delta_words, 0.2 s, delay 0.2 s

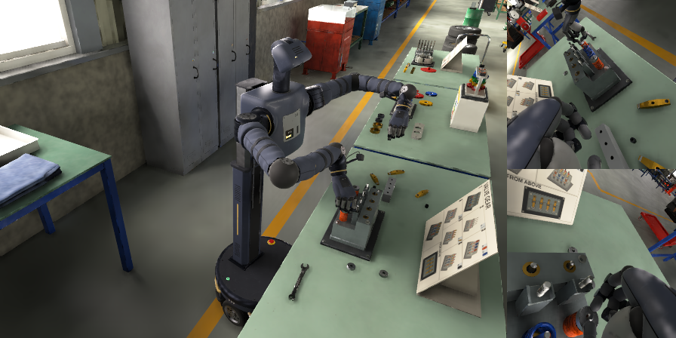R 364 834 1074, 0 100 0, 31 0 -95, 5, tips 18 32 107, 18 61 108, 6 43 75, -10 40 66, -21 39 59. L 647 736 1481, 0 100 0, 47 0 88, 11, tips 18 -29 106, 17 -66 108, 7 -44 74, -9 -41 66, -21 -39 59. Base. Camera 1823, 1 53 85, 100 -3 0

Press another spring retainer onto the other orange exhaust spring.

R down 14t500500500i500501501m500500500r500500500l500500500 L right 0 open 1t500500500i499500500m500500500r500500500l500500500 B500500500
